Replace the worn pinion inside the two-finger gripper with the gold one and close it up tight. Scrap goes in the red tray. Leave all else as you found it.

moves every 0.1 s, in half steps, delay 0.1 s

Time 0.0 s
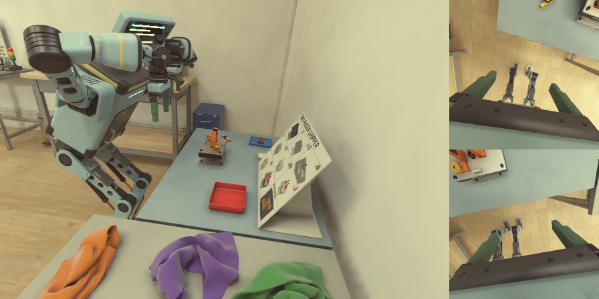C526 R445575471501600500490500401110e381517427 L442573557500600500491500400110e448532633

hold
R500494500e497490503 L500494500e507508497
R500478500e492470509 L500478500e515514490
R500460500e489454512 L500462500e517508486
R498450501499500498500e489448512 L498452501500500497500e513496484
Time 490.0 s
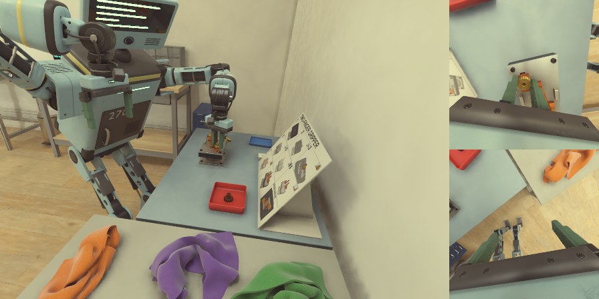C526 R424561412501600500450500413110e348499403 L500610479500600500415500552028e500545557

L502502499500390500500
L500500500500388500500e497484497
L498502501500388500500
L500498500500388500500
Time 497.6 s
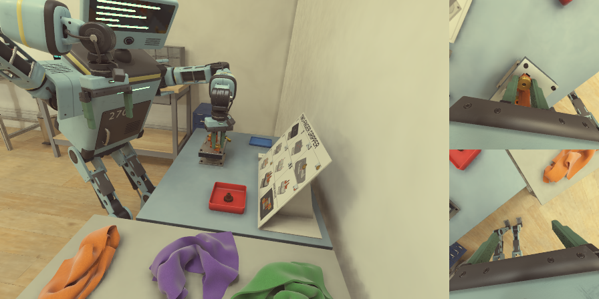C526 R424561412501600500450500413110e348500403 L500610479500600500403500477025e499543556

L500500500499612498500e501506502
L503500500500604500500
L503500500500564500500
L503500500499522498500
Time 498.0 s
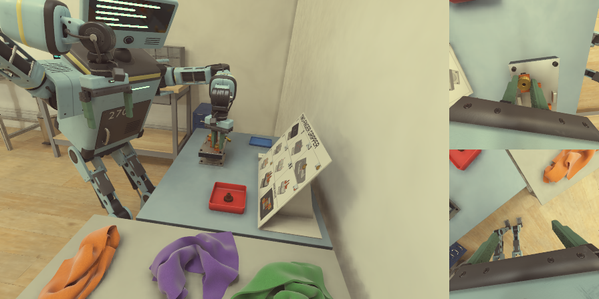C526 R424561412501600500450500413110e348499403 L500610479499600500415499552025e500545556

hold
hold
L503500500500452500510
L503500500500406500507e499490498
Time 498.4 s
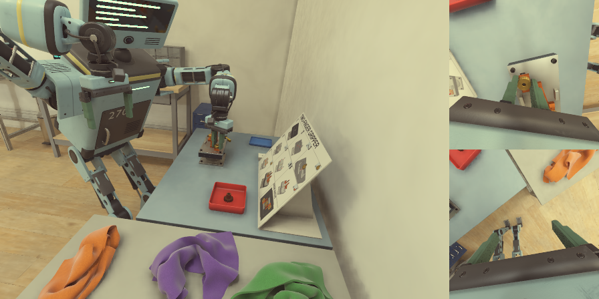C526 R424561412501600500450500413110e348499403 L500610479500600500415500552025e500546557

L502500499500390500500
L499498498500388500500e497486497
L497498500500388500500
L500500500500390500500
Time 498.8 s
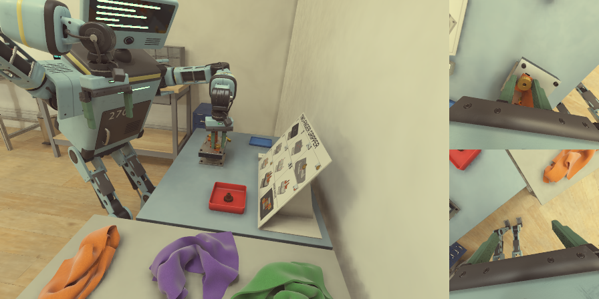C526 R424561412501600500450500413110e348499403 L501610479500600500402500483032e500544556

L500502500501390502500e498490494
L500500500501388502500
L500498500500388500500
L500500500500404500478e499490498
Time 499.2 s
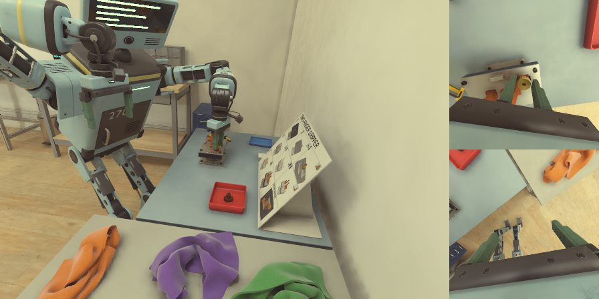C526 R424561412501600500450500413110e348499403 L500610479500600500456500410032e499542556

L500500500500480500500
L500500500500560500500
L500500500500598500500e503508503
L500500500500590500506
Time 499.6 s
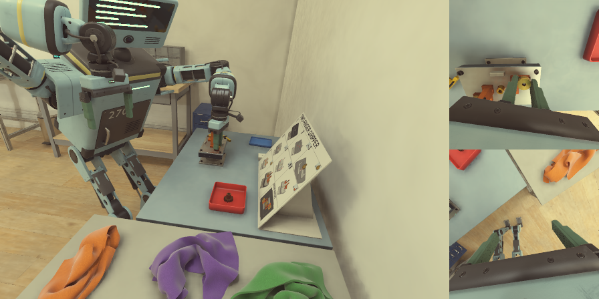C526 R424561412501600500450500414110e348499403 L500610479500600500454500411026e499542556

L500500500500518500500
L500500500500440500500e500494500
L500502500500404500500
L500500500500410500478e496486501
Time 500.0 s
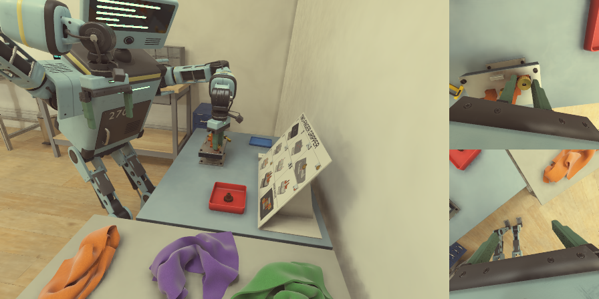C526 R424561412501600500450500413110e348499403 L500610479500600500458500409032e499542556

L500500500500482500500
L500498500500560500500
L500498500500598500500e503508503
L500500500499590498508
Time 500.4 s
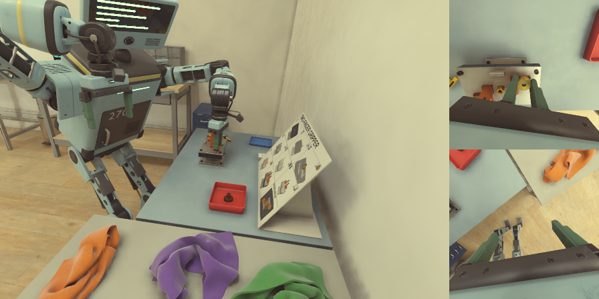C526 R424561412501600500450500413110e348500403 L500610479500600500463500407024e499541556

L500498500499518498500
L500500500500440500500e500494500
L500500500501404502500
L500500500501410502478
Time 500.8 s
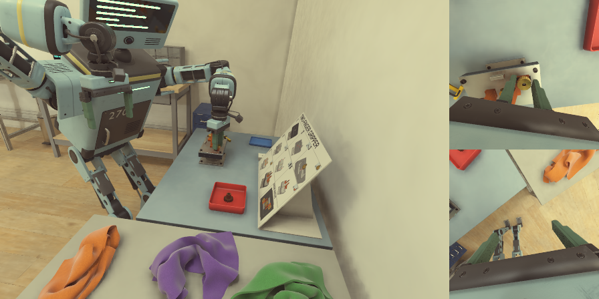C526 R424561412501600500450500413110e348499403 L500610479500600500458500409032e499542556

L500500500500482500500e497492500
L500500500499560498500
L502500499499598498500
L501500502500592500506
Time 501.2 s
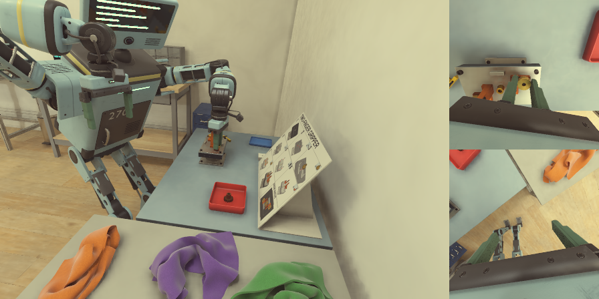C526 R424561412501600500450500413110e348500403 L500610479500600500455500411026e499541556

L501500502500520500500e500498500
L500500500500440500500
L499500498500404500500
L499502498500410500478e499492498
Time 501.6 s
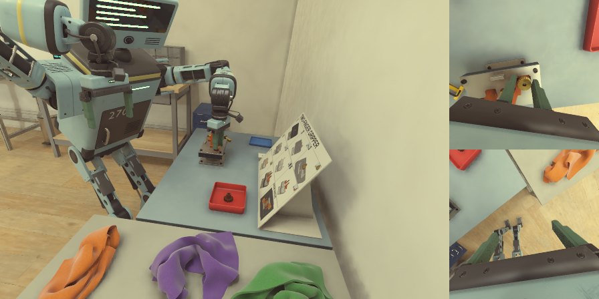C526 R424561412501600500450500413110e348499403 L501610479500600500458500409032e499541556

L500500500500482500500
L500500500500562500500e503504503
L501500502500598500500
L500500503500592500508e503504503
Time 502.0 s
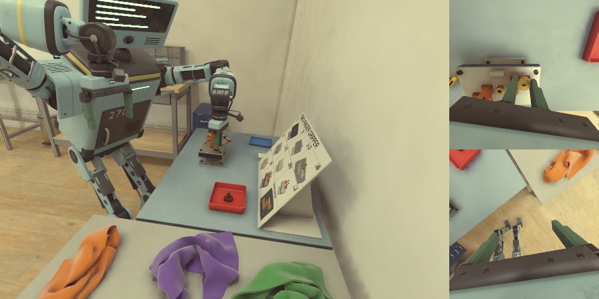C526 R424561412501600500450500414110e348499403 L500610479500600500456500410025e499541556

L500500503500522500500
L500500500500444500500
L500500500500406500500
L500500500500412500478e497490497
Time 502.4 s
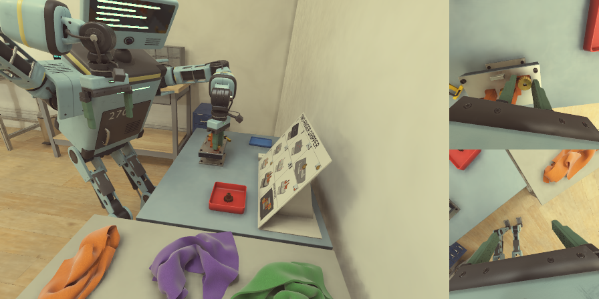C526 R424561412501600500450500413110e348499403 L500610479500600500459500409032e499542556

L500500500500484500500
L500500500500560500500
L500500500500596500500e503508503
L502500499500598500500
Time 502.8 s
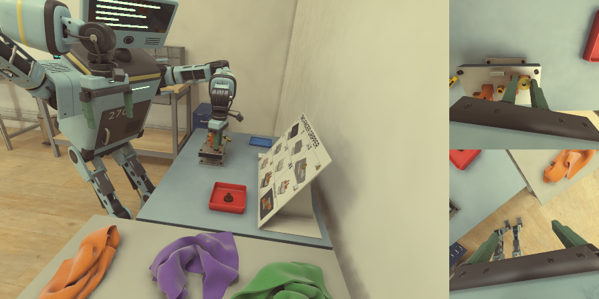C526 R424561412501600500450500414110e348499403 L500610479500600500455500411026e499542556

L500500500500564500500
L500500503500524500500
hold
hold
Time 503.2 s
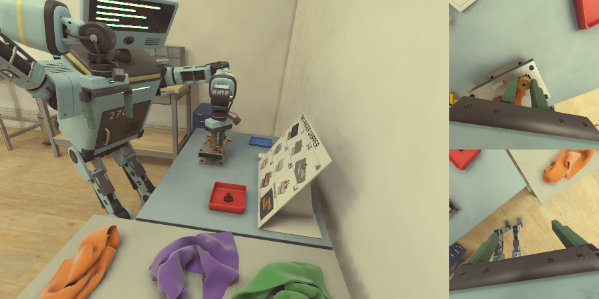C526 R424561412501600500450500413110e348499403 L500610479500600500426500433026e499543556

L500500500500458500510
L500500500500414500506e499490498
L500500500500398500500
L499500498501412502478e497488497
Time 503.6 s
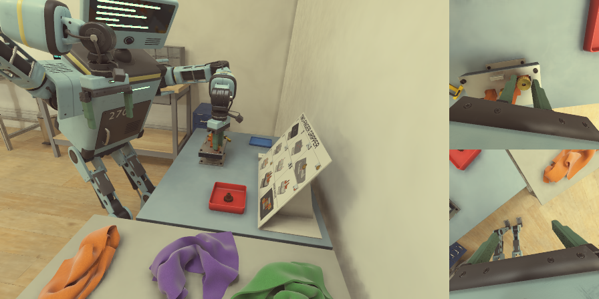C526 R424561412501600500450500413110e348499403 L501610479500600500459500409032e499542556

L500500500500482500500
L500500500500558500500
L500500500500594500500e503508503
L502500499500602500500
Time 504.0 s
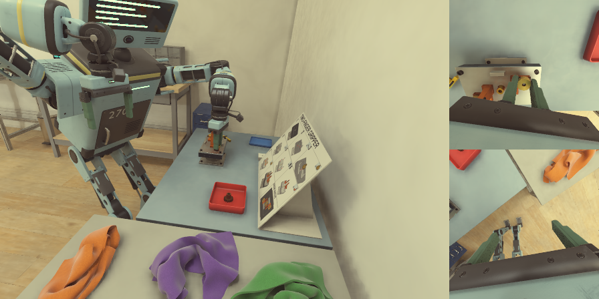C526 R424561412501600500450500414110e348499403 L500610479500600500456500410026e499542556

L500500500500604500500
L500500500500598500500e501506502
L501500502500562500500
L500500500500522500500
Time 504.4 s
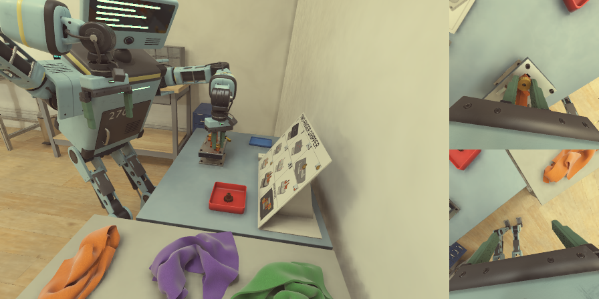C526 R424561412501600500450500413110e348499403 L500610479500600500410500456024e499544556

hold
hold
L501500502500504500510
L501500502500504500508
hold
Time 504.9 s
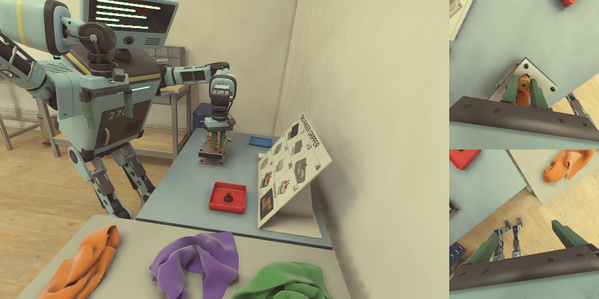C526 R424561412501600500450500413110e348499403 L500610479500600500407500464024e499544556

hold
L500484500
L500460500
L497432505
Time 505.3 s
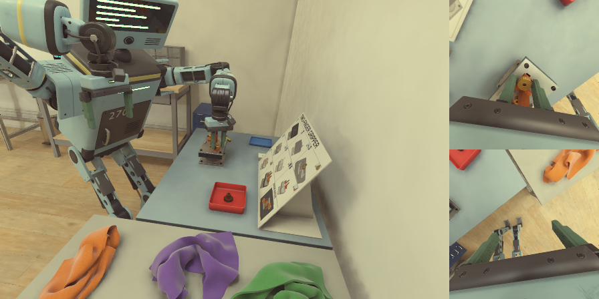C526 R424561412501600500450500413110e348499403 L500610479500600500406500465032e499543556

L492416512e493456513
L483412527e493450529
L469422548
L460440565500500500528
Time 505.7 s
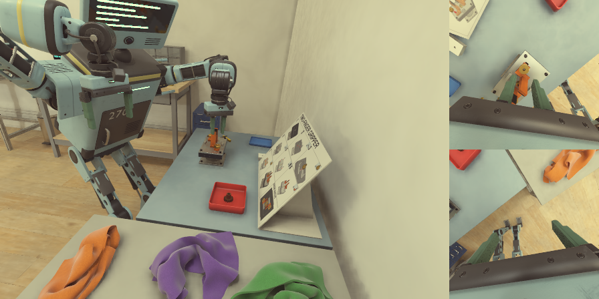C526 R424561412501600500450500413110e348499403 L499592482500600500406500465032e498534560

L453458576
L449468580
L447474581e490482574
L455478572
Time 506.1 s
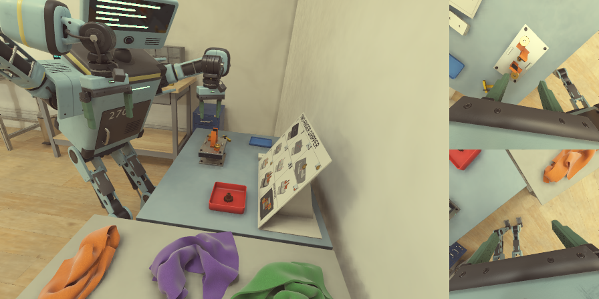C526 R424561412501600500450500413110e348499403 L490582495500600499406500465060e497530575

L465482556
L479490535
L491498515
hold
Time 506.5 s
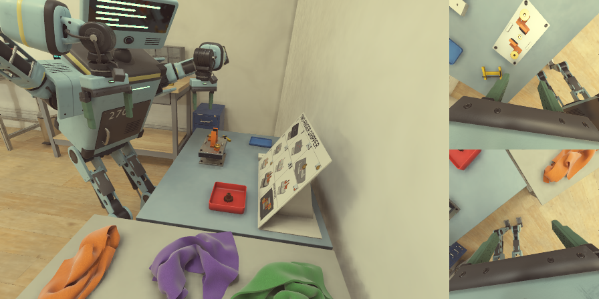C526 R424561412501600500450500413110e348499403 L481577510500600499406500465060e495527587

L499500498
hold
hold
hold
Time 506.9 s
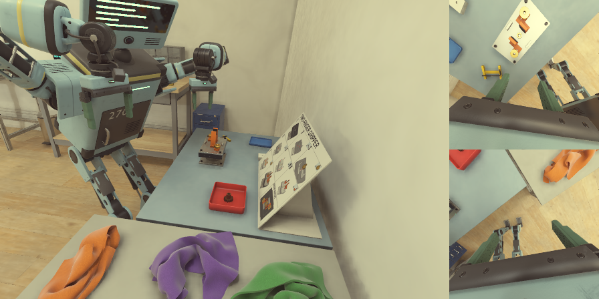C526 R424561412501600500450500413110e348499403 L481577510500600500406500465060e495527587

hold
hold
hold
hold
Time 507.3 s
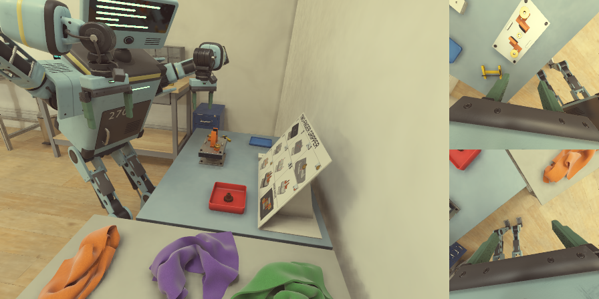C526 R424561412501600500450500413110e348499403 L481577510500600500406500465060e495527587

hold
hold
